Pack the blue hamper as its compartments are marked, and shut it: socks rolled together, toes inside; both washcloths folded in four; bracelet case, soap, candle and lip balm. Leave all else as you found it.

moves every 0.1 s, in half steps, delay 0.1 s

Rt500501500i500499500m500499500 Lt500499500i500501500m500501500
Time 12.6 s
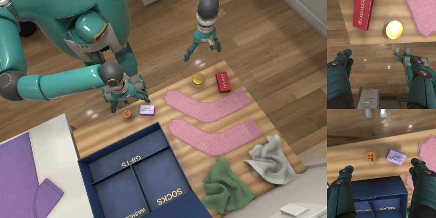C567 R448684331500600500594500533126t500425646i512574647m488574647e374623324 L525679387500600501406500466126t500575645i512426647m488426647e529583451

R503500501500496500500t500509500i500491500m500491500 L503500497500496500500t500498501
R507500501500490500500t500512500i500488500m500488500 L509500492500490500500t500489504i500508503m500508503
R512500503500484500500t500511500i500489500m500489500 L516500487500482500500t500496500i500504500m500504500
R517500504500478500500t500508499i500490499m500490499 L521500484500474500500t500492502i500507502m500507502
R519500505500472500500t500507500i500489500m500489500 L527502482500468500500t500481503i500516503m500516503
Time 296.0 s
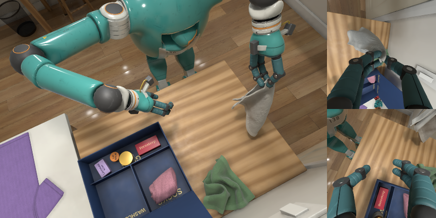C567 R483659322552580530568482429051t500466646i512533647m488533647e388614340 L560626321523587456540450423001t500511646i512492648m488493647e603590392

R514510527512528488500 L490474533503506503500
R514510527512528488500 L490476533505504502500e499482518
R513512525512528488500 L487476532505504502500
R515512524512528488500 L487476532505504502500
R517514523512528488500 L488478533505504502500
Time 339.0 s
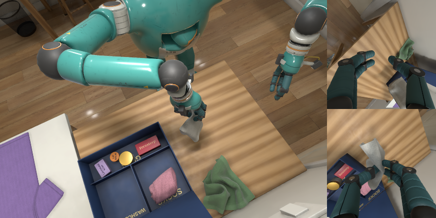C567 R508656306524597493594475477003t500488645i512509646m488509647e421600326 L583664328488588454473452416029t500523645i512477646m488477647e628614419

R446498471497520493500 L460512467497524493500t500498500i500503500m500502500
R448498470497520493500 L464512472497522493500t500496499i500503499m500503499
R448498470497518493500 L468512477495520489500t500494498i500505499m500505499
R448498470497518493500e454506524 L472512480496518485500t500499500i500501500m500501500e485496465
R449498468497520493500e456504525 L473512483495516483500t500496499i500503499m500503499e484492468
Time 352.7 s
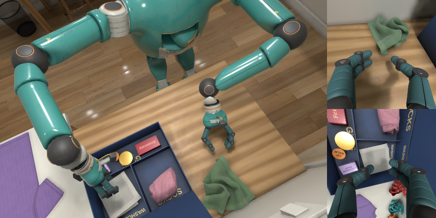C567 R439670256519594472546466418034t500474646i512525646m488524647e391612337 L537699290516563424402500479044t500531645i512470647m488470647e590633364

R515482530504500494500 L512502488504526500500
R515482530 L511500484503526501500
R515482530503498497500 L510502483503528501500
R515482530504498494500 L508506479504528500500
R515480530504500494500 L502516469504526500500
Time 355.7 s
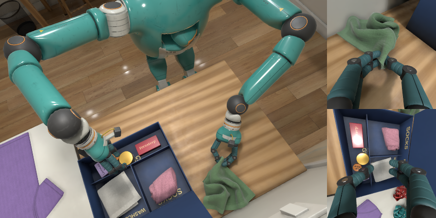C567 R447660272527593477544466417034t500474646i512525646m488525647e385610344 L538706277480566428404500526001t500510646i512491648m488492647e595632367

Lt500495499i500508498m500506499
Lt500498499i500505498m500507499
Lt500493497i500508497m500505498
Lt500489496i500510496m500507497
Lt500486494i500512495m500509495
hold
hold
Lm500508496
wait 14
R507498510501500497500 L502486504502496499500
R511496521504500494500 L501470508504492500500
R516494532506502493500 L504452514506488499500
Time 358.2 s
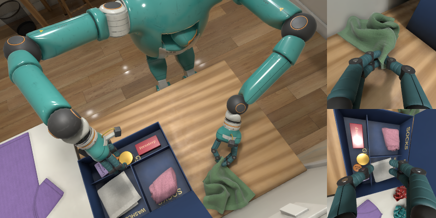C567 R448660273528593477544467417034t500474646i512525646m488525647e385610344 L538705277481567428403500525000t500509647i512492648m488494647e595631367

R522496541508502492500 L505442517510486498500
R525494544509502492500 L504436520510484498500e492436508
R527496543509502492500 L505438522510484498500e492438508
R530496544509502492500 L508438523511482500500e492444512
R530496544509502490500 L508438525511480500500
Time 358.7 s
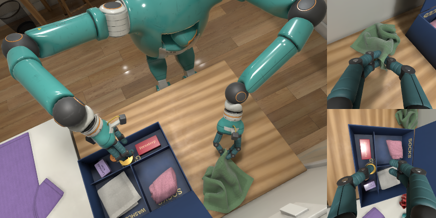C567 R454658284534592483540469414034t500474646i512525646m488525647e383610347 L540689282492572432401500512000t500509647i512492648m488494647e594616369

R531498541509502490500 L509440527509480501500
R530500539509502492500 L508442529509480501500
R532498539509502492500 L511442530509478501500
R534498540510502489500 L512442532509478501500
R536500537510502489500 L512444532509480501500
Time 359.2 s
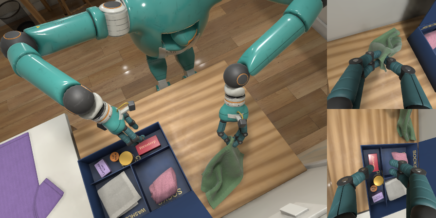C567 R463658295542590490535473410034t500474646i512525646m488525647e381610349 L543673290504578438400499492000t500508646i512492648m488494647e594604374

R537500534510502489500 L512444534510480502500e496460521
R538500534510504489500 L512444534510478502500e494460522
R538500534512506486500 L512446534509478501500e493464520
R538502534511506484500 L511446536507478501500
R538506532511506484500 L511446536507478501500
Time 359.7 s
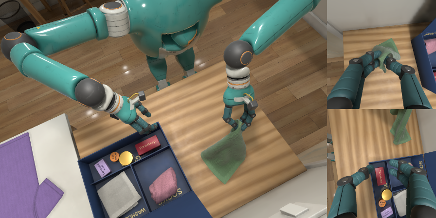C567 R474658305552586497529479407034t500474646i512525646m488525647e382611348 L547657300514583446404499473000t500508646i512492648m488494647e593593379

R539506531513506486500e506492498 L511446536508478503500
R541506530513504486500e507494495 L511448536508478503500
R541504530512504486500 L512448538508478503500
R541508528512506486500 L511448541506478504500
R542506527511506484500 L509448542506478504500e505486517
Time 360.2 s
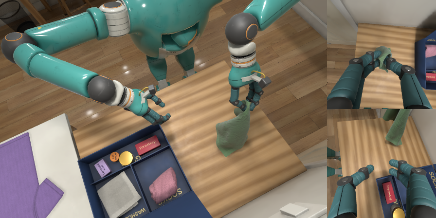C567 R485659314563578503522486403034t500474646i512525646m488525647e383610347 L550643311522587456412499453000t500508646i512493648m488494647e593586386

R542508527511506484500 L509452542506478504500e506490513
R542508527509508485500 L511454541508476503500
R542508527509508485500 L512452543508476503500
R542508527507508486500 L510454544506476504500
R544508527506510484500 L509456542506476504500
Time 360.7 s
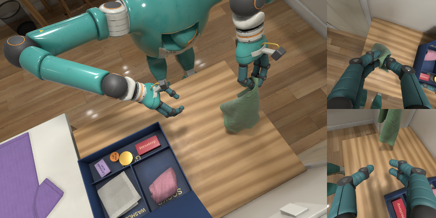C567 R497661322573568506514493401034t500474646i512525646m488525647e385610344 L553629323527590467424499435000t500508646i512493648m488494647e593581391

R544510527506510484500 L508458540506476504500
R543510525506510484500 L506460539504476505500
R544510522506510484500 L506462539504476505500
R543508523504510485500 L508466538504476505500
R534508518504508489500 L505474531504480505500
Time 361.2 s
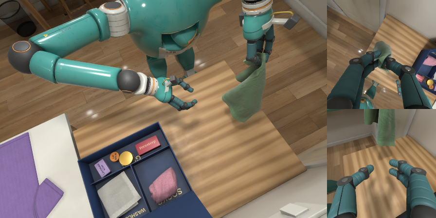C567 R510663328583556502504497400034t500474646i512525646m488525647e391610339 L555618334530593477440499420000t500508646i512493648m488494647e593576396

R526504515505504491500 L503482523503486503500
R514502507
L501498502500498500500
L500500500
Re501496502
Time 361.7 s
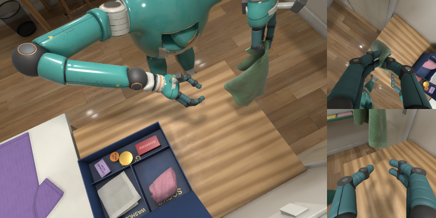C567 R516664331586551500500500400034t500474646i512525646m488525647e396608335 L556614339530594482450500414000t500508646i512493648m488494647e593575398

hold
hold
hold
hold
hold
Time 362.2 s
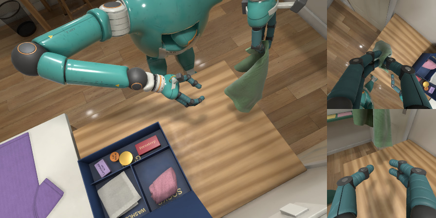C567 R516664331586551500500500400034t500474646i512525646m488525647e396608335 L556613339530594482450500414000t500508646i512493648m488494647e593575399

hold
hold
hold
hold
hold
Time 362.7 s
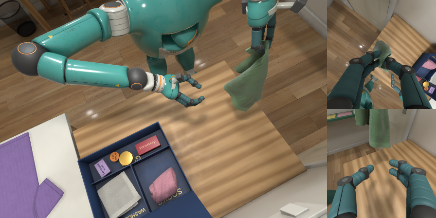C567 R516664331586551500500500400034t500474646i512525646m488525647e396608335 L556614339530594482450500414000t500508646i512493648m488494647e593575398

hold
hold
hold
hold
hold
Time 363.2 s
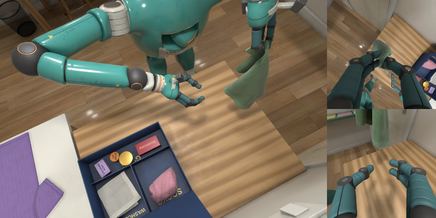C567 R516664331586551500500500400034t500474646i512525646m488525647e396608335 L556614339530594482450500414000t500508646i512493648m488494647e593575398

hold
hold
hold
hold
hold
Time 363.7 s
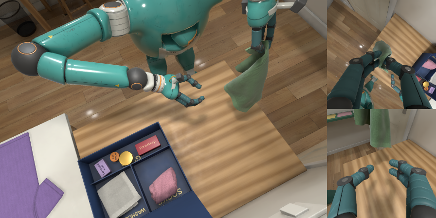C567 R516664331586551500500500400034t500474646i512525646m488525647e396608335 L556614339530594482450500414000t500508646i512493648m488494647e593575398

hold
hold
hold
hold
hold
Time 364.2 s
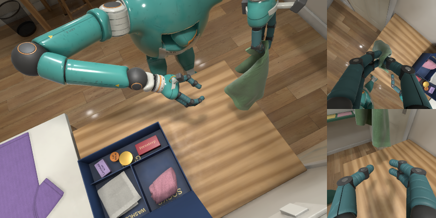C567 R516664331586551500500500400034t500474646i512525646m488525647e396608335 L556614339530594482450500414000t500508646i512493648m488494647e593575398

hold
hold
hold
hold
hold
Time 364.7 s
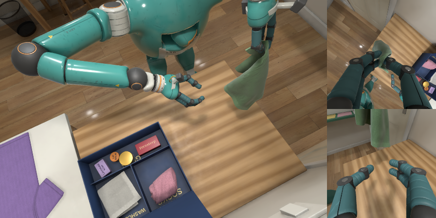C567 R516664331586551500500500400034t500474646i512525646m488525647e396608335 L556614339530594482450500414000t500508646i512493648m488494647e593575398

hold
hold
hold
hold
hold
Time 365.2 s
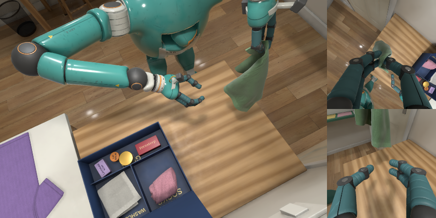C567 R516664331586551500500500400034t500474646i512525646m488525647e396608335 L556614339530594482450500414000t500508646i512493648m488494647e593575398

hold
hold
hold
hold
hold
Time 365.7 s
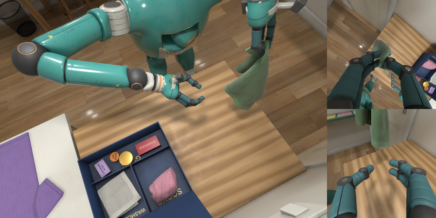C567 R516664331586551500500500400034t500474646i512525646m488525647e396608335 L556614339530594482450500414000t500508646i512493648m488494647e593575398

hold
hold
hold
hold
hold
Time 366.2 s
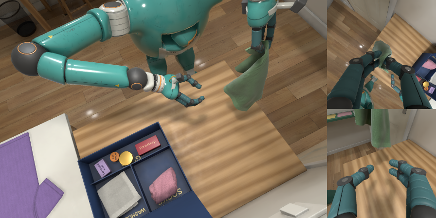C567 R516664331586551500500500400034t500474646i512525646m488525647e396608335 L556614339530594482450500414000t500508646i512493648m488494647e593575398

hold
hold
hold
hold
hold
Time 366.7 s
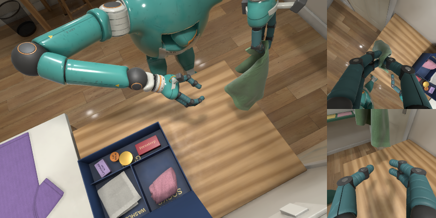C567 R516664331586551500500500400034t500474646i512525646m488525647e396608335 L556614339530594482450500414000t500508646i512493648m488494647e593575398

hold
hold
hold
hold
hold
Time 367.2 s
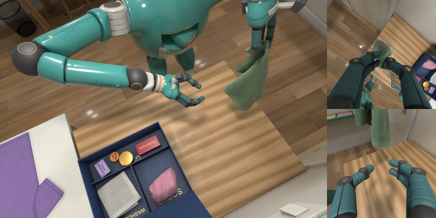C567 R516664331586551500500500400034t500474646i512525646m488525647e396608335 L556614339530594482450500414000t500508646i512493648m488494647e593575398

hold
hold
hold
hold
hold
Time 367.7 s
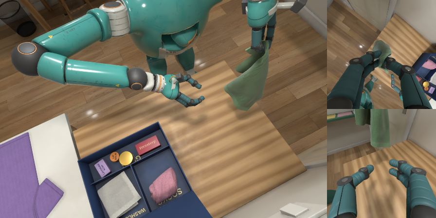C567 R516664331586551500500500400034t500474646i512525646m488525647e396608335 L556614339530594482450500414000t500508646i512493648m488494647e593575398

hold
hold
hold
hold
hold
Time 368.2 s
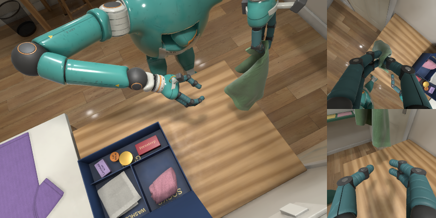C567 R516664331586551500500500400034t500474646i512525646m488525647e396608335 L556614339530594482450500414000t500508646i512493648m488494647e593575398

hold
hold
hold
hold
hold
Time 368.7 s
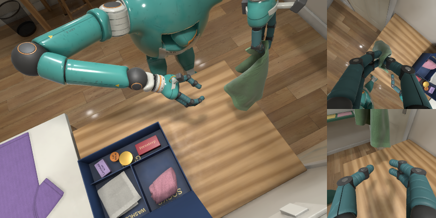C567 R516664331586551500500500400034t500474646i512525646m488525647e396608335 L556614339530594482450500414000t500508646i512493648m488494647e593575398

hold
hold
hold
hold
R504498500 L501500497500496500500e494494502
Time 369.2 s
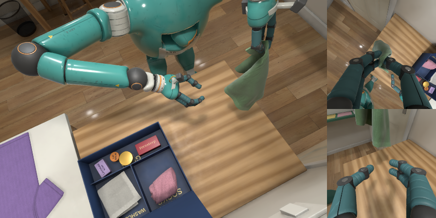C567 R516664331586551500500500400034t500474646i512525646m488525647e396608335 L556614339530594482450500414000t500508646i512493648m488494647e593575398

R509494501 L503500497500492500500
R513488501 L504500494500488500500
R520484500501498497500 L507500491500484500500
R522484499 L509500490500482500500
R522484499 L509500490500482500500
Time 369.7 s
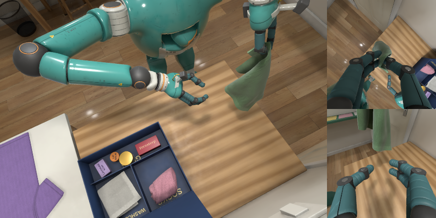C567 R520661331587550501501500400034t500474646i512525646m488525647e398607334 L557614338531594486459500409000t500508646i512493648m488494647e591574398

R520484500 L507500491500482500500
R520484500499498498500 L507500491500482500500
R521484498 L507500491500482500500
R522484499e517484495 L507500491500482500500
R520484500499498498500 L507500491500482500500
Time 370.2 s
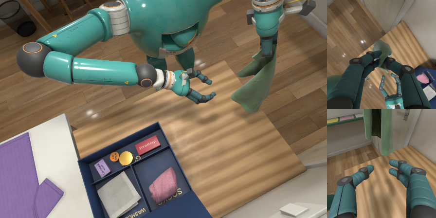C567 R525657331587549502502500400034t500474646i512525646m488525647e403605332 L559614335533594492476500403000t500507646i512493648m488494647e588574395

R522484499 L507500491500484500500
R522484499 L507500491498484501500
R520484500500498500500 L509500490498482501500
R519484498 L509500490500482500500
R521482498501498497500 L506500489500482500500
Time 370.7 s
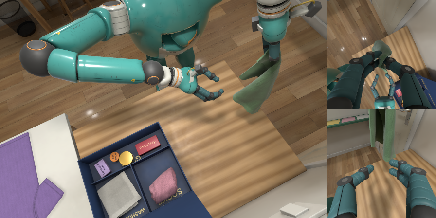C567 R531653331587549503504500400034t500474646i512525646m488525647e409601330 L561613333534594497492499400000t500507646i512493648m488494647e586575393

R522484499 L506500489500482500500
R520486500 L507500491499484498500
R515486500 L506500493499486498500
R511490500 L505500496500490500500
R506496498 L503500497
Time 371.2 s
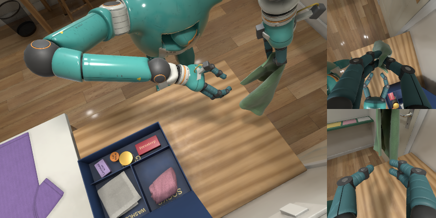C567 R536648331588548504505500400034t500474646i512525646m488525647e413600329 L563614330534594502507499400000t500507646i512493648m488494647e583575390

L502500499500498500500
L500500500
hold
hold
hold
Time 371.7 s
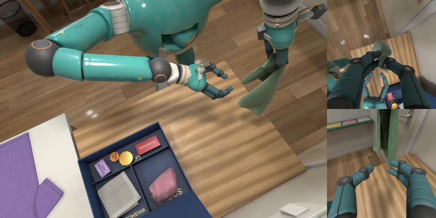C567 R537648331588548504504500400034t500474646i512525646m488525647e414600329 L563614330534594503509500400000t500507646i512493648m488494647e583576389

hold
hold
hold
hold
hold
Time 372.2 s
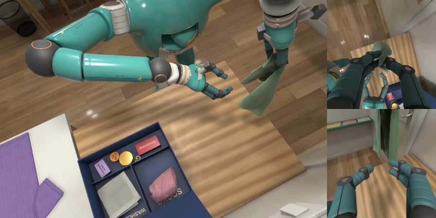C567 R537648331588548504504500400034t500474646i512525646m488525647e414600329 L563614330534594502509500400000t500507646i512493648m488494647e583576389

hold
R510500502500498500500
R519502503
R528502503500498500500
R537500504
R539502505500498500500
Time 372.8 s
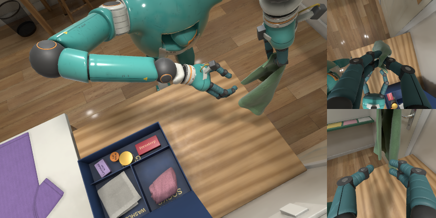C567 R541648332588548505506501400034t500474646i512525646m488525647e418599327 L563614330534594503509500400000t500507646i512493648m488494647e583576389

R539504505e538506486
R539502505499498498500
R538502501500498500500
R529500503500498500500
R521500504
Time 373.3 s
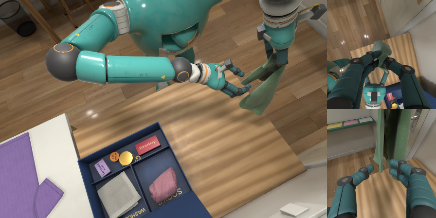C567 R552649333588548507508501400034t500474646i512525646m488525647e429600324 L563614330534594503509500400000t500507646i512493648m488494647e583576389

R511500500
hold
hold
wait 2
Rt500505500i500496500m500495500
hold
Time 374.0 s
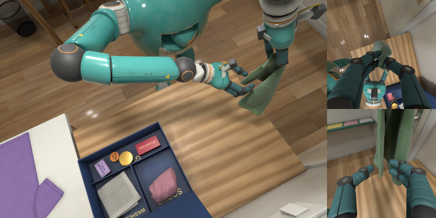C567 R554649333588547507508500400034t500474646i512525646m488525647e432600324 L563614330534594502509500400000t500507646i512493648m488494647e583576389

Rt500505500i500496500m500495500
Rt500505500i500496500m500495500
Rt500505500i500496500m500495500
Rt500505500i500496500m500495500
Rt500505500i500496500m500495500
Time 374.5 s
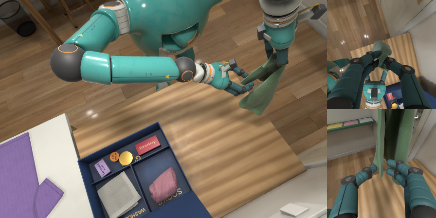C567 R554649333588547507508500400019t500482646i512519646m488517647e432600324 L563614330534594502509500400000t500507646i512493648m488494647e583576389

Rt500505500i500496500m500495500
Rt500505500i500496500m500495500
Rt500505500i500496500m500495500
Rt500505500i500496500m500495500
Rt500505500i500496500m500495500
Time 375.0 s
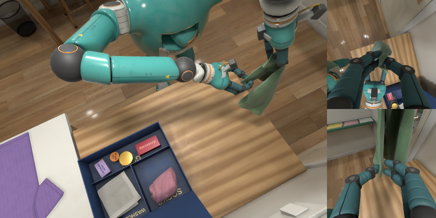C567 R554649333588547507508500400006t500489646i512514646m488510647e432600324 L563614330534594502509500400000t500507646i512493648m488494647e583576389

Rt500505500i500495500m500495500
Rt500506500i500495500m500494500
Rt500507499i500495500m500493499
Rt500502499i500494500m500492499
Ri500493499m500496498
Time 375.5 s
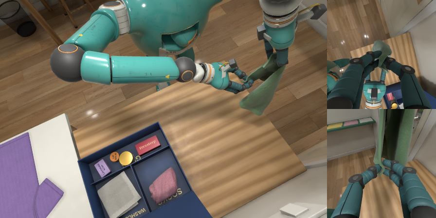C567 R554649333588547507508500400001t500492647i512510648m488508649e432600324 L563614330534594502509500400000t500507646i512493648m488494647e583576389

Ri500492499
Ri500492499
Rt500507497i500496498m500493498
Rt500512495i500493496m500490496
Rt500516493i500491495m500487495
Ri500490495
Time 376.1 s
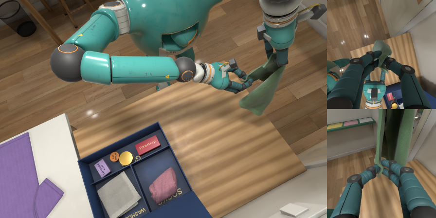C567 R554649333588547507508500400000t500490647i512507648m488506648e432600324 L563614330534594503509500400000t500507646i512493648m488494647e583576389

hold
hold
hold
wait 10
R493498499499498503500 L500500500498500505500
R485496496497498503500 L500500500498498510500
